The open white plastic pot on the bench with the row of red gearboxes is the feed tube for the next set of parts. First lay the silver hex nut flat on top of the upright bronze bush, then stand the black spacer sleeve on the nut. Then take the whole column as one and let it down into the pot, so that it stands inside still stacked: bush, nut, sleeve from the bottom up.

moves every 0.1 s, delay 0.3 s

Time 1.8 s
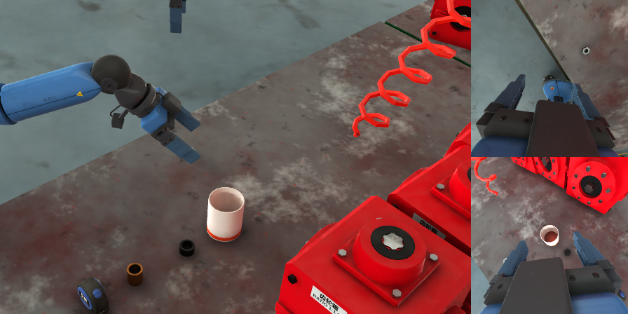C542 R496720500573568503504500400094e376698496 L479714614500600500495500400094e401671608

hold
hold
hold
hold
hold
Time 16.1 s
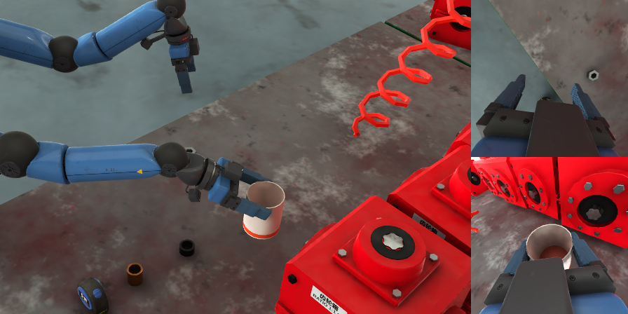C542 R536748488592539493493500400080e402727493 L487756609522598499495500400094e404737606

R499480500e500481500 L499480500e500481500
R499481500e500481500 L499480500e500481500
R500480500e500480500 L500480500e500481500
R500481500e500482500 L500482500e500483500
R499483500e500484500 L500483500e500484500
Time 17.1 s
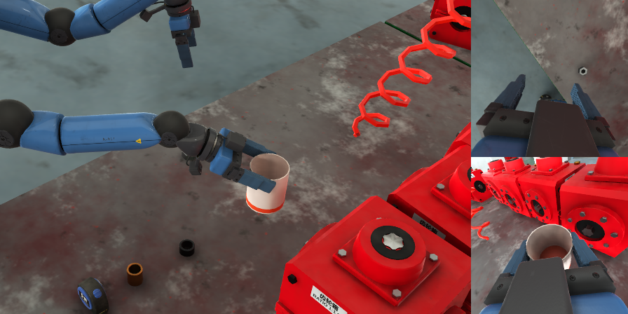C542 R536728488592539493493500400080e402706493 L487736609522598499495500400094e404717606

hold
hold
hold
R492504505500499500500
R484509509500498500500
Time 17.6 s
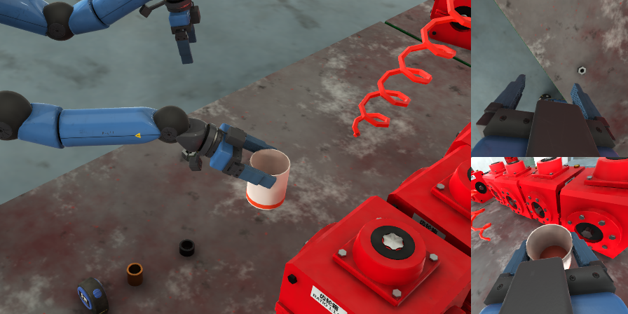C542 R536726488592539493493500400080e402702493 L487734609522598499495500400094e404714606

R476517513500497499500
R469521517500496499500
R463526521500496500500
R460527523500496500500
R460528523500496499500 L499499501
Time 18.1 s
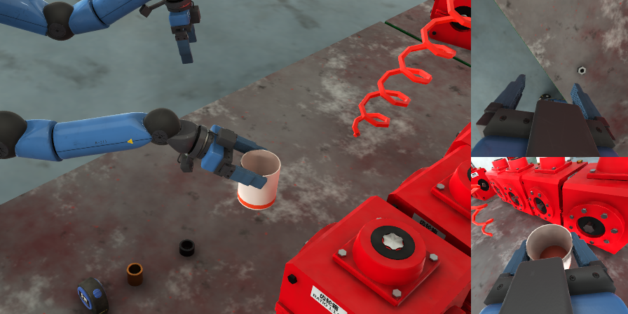C542 R530730491592539496495500400080e397719494 L487734609522598499495500400094e404714606

R460528522500495499500
R460528522500495500500
R460529522500495500500
R460529523500495500500
R460529523500496500500
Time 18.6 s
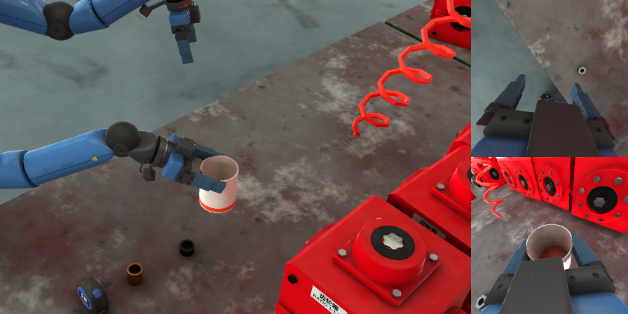C542 R510744502592539502502500400080e378747497 L487734609522598499495500400094e404714606

R460528522500496500500
R462527522500495500500
R470524517500496500500
R481520511
R491514505500499500514
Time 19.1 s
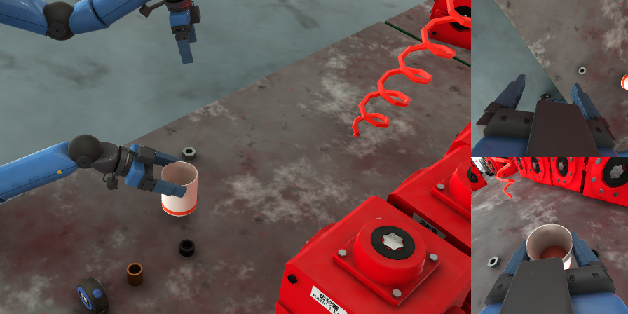C542 R488760513591539510511500401080e357763499 L487734609522598499495500400094e404714606

hold
hold
R500500500
hold
hold
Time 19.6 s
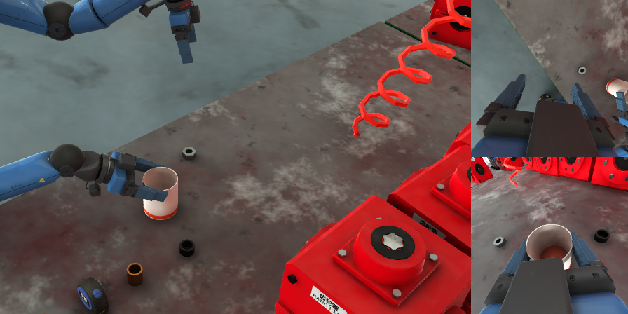C542 R476770519591539514516500401084e347767499 L487734609522598499495500400094e404714606

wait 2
R492490499
R484480498500500500494
R480472500
R481469505500500501481
R496478522500501505500
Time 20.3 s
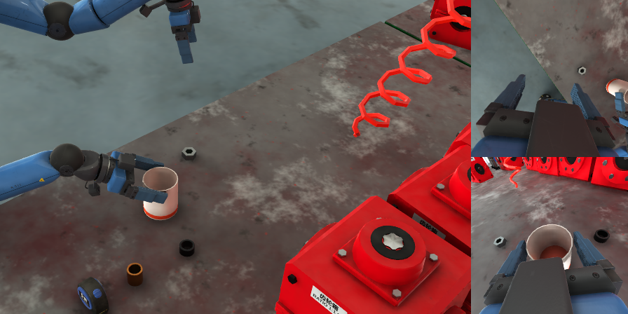C542 R475769519591539514516500401094e346768499 L487734609522598499495500400094e404714606

R513490538499501508476
R523500545498501510500
R525507545499502511493
R524511544499502511500 L500500500
R522515543499501512500
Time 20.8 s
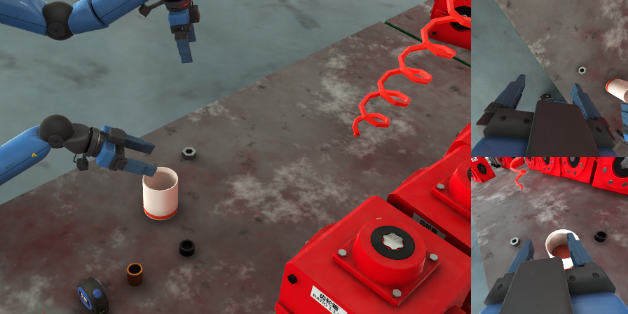C542 R471757528588545513515500401066e350766503 L487733609522598499495500400094e404714606

R521518542499501512500
R521522540499501512500
R519525537499501511500
R516526533499501510500
R511524524499500508500
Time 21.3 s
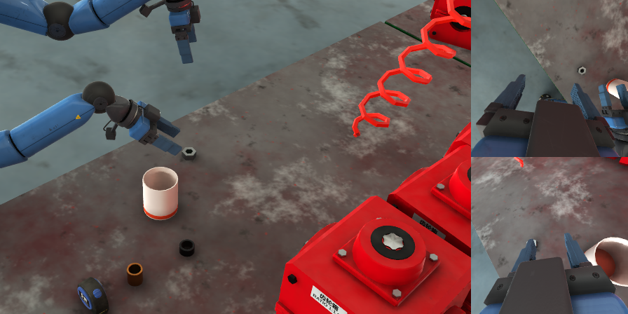C542 R484764552577563509512500401059e369751517 L487733609522598499495500400094e404714606

R506519517500500506500
R502511508501500504500
hold
R500500499500500500500
hold
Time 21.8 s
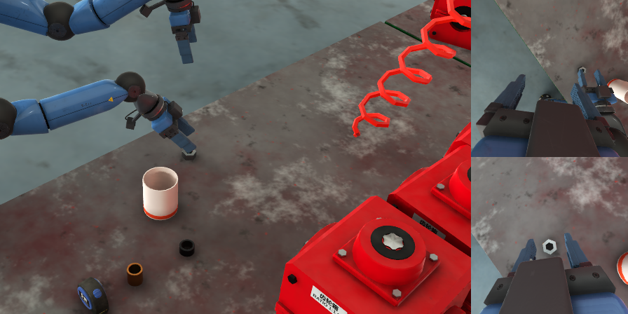C542 R491777567566575506510499401059e382731528 L487734609522598499495500400094e404714606

hold
R500507501
R499515501500501500500
R499517500
R499516500500501500460
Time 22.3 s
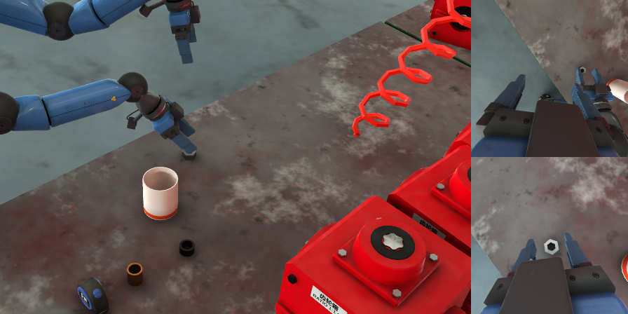C542 R492778569564577506510500400059e383730529 L487734609522598499495500400094e404714606

R499513500500500500460
R499508500500500500460
R500503500
hold
R500500500500500500460
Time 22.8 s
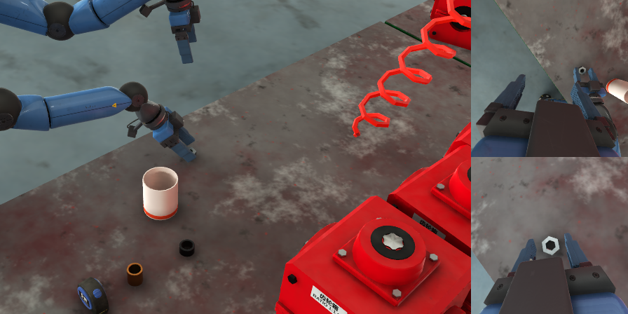C542 R491787569564577505509500400059e383728530 L487734609522598499495500400094e404714606

R500500500500500500490
R500500500500500500490
R500500500500500500490
hold
hold
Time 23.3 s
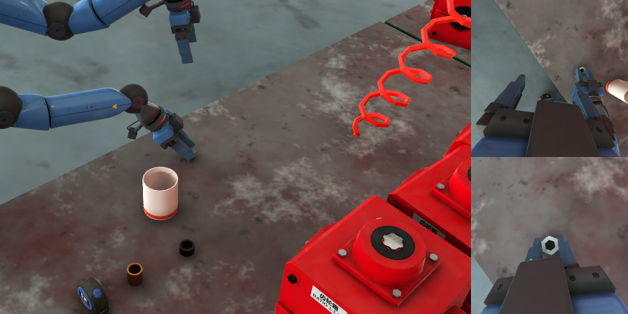C542 R491788569564577505509500400034e384727530 L487733609522598499495500400094e404714606

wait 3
R501490496
R502479490
R506472478500502500500
R509473464500503499500
R509475456500503499500
R507480452500504500500
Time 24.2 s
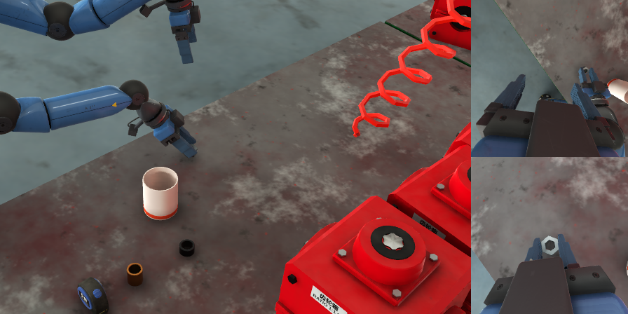C542 R492782566564577505508500400034e383729529 L487734609522598499495500400094e404714606

R506482452500504500500
R504484451500504499500
R501486450500504499500
R497489449500504500500
R495490449500504500500
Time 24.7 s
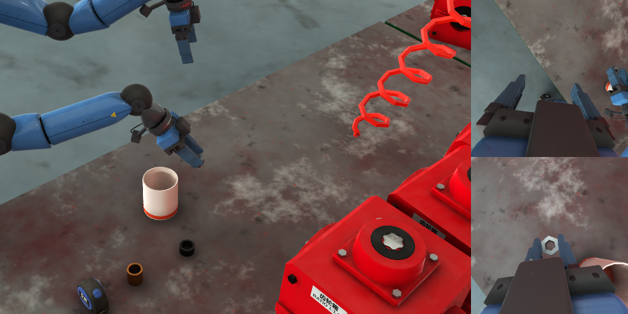C542 R497770541565576501501500400034e383735518 L487734609522598499495500400094e404714606

R493492449499504500500
R490494450500504500500
R487496450500504500500
R484498451500504500500
R481499452500504500500
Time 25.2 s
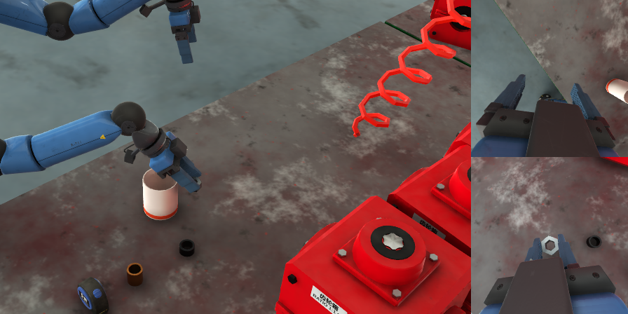C542 R495765513565576496494500400034e381742505 L487734609522598499495500400094e404714606

R478501453499504500500
R475504455499504500500
R472506457500504500500
R470507459500504500500
R469509463500503501500
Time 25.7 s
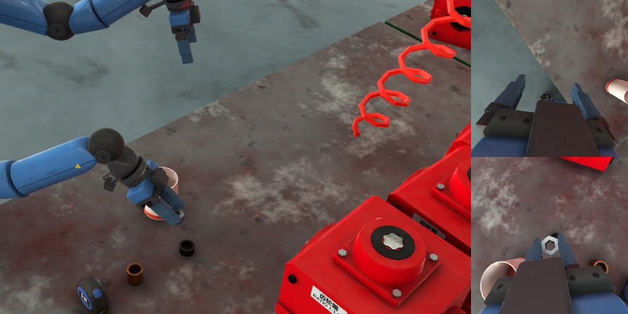C542 R487765489565576492488500401034e375750494 L487734609522598499495500400094e404714606

R469510468500503501500
R475508476
R483506484500501501500
R491503493
hold
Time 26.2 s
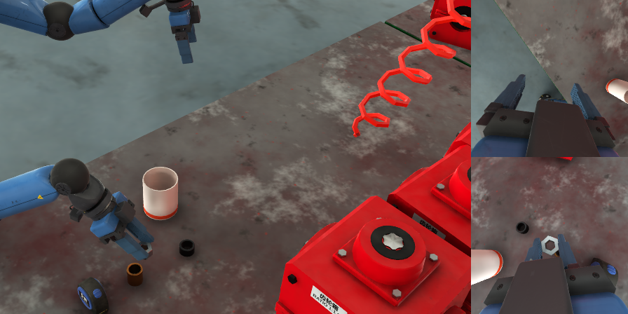C542 R469770466563576488481500402034e362759486 L487734609522598499495500400094e404714606

R500500500
hold
R499500500
R499507501
R498514501
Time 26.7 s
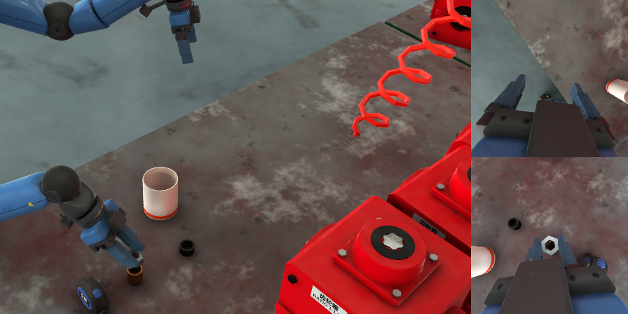C542 R466771463563577487480500402034e359761484 L487734609522598499495500400094e404714606

R498515501
R499512500500500499516
R500506500
hold
R500500500
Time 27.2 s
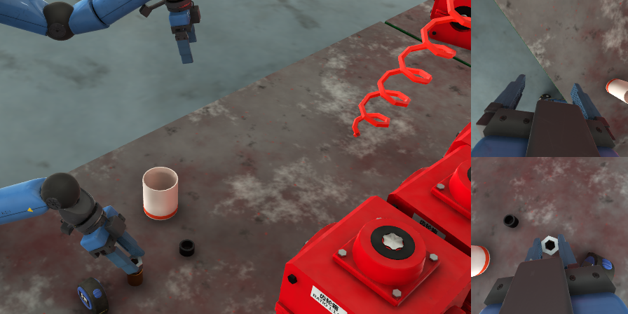C542 R466776463563577487480500402034e357762485 L487734609522598499495500400094e404714606

hold
hold
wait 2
R500488501
R502478503500500501505
R515482512501498506500
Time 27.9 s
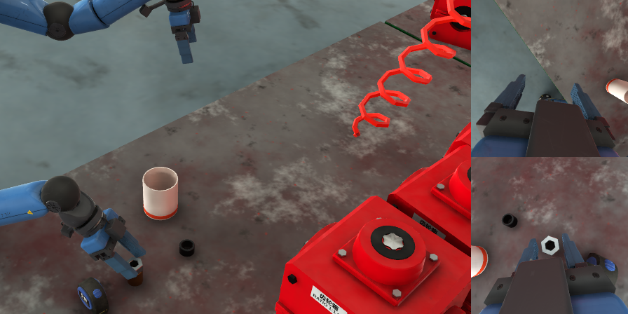C542 R466778463563576487480500402050e356763485 L487734609522598499495500400094e404714606

R528494522502496510507
R536505528502494512500
R537513529502494513500
R534512527502495513500
R530510525502495512500
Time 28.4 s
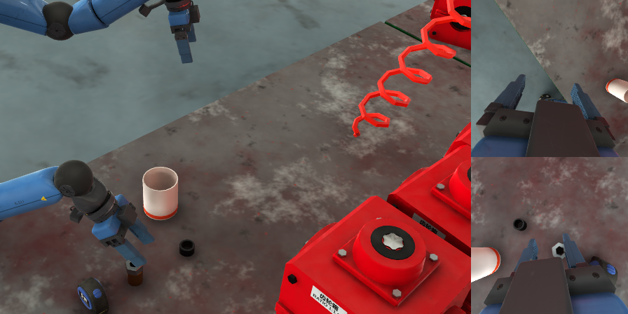C542 R472771468557581490483500401057e366756485 L487733609522598499495500400094e404714606

R525507521501495509500
R519504517501496507500
R511502510501498504500
R504500504
R501500500500500500500
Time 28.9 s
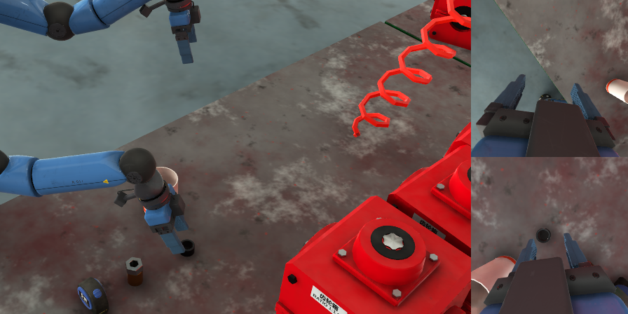C542 R490778483538593497493500400057e388734489 L487734609522598499495500400094e404714606

hold
hold
R499501500
R499508500
R499516500
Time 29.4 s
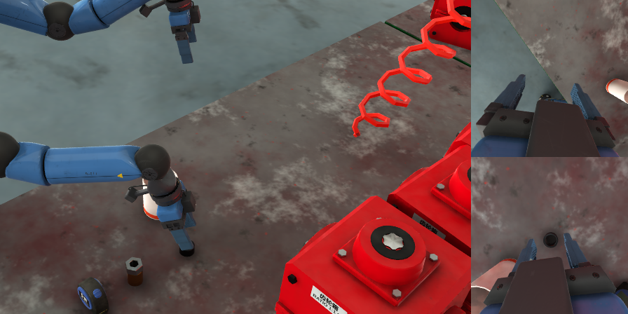C542 R493778485534594498495500400057e393726490 L487734609522598499495500400094e404714606

R499519500
R499518500500500500460
R500514500500500500460
R500510500500500500460
R500504500500500500460
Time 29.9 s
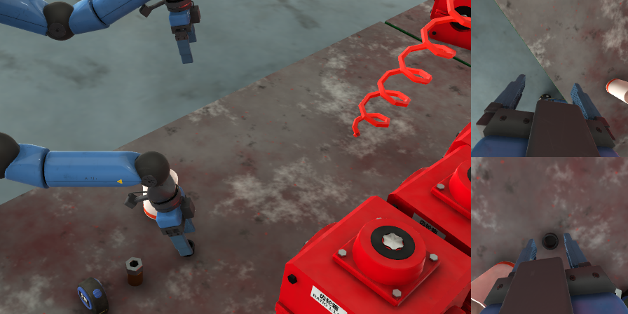C542 R493784485534594498495500400057e393727490 L487734609522598499495500400094e404714606

R499501500500500500464
hold
hold
hold
hold
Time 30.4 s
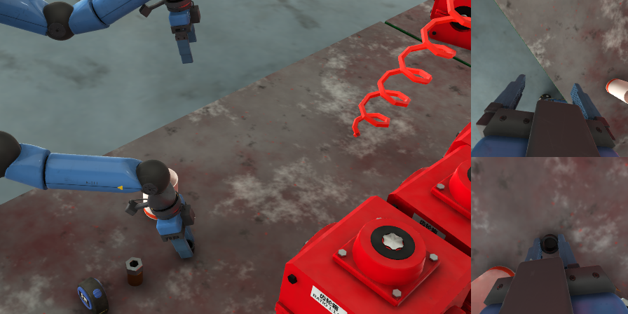C542 R493789485534594498495500400034e393726490 L487734609522598499495500400094e404714606

R498489499
R494477496500501500500
R484471487500503499500
R472471479500504500500
R465474474500505500500
R463476471500506500500
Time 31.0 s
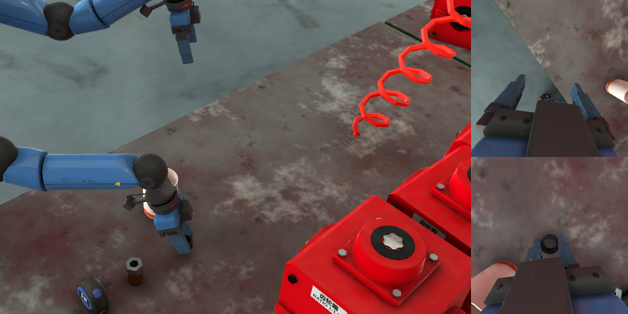C542 R491783484534594498494500400034e391729490 L487734609522598499495500400094e404714606

R462480471500506501500
R465484473500505501500
R472489478500504501500
R481494485500503500500
R490498492499502500500
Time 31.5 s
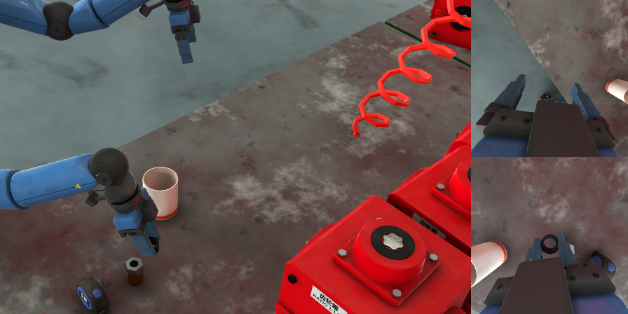C542 R473771470534594495485500401034e380744484 L487733609522598499495500400094e404714606

hold
R500499500
hold
hold
hold
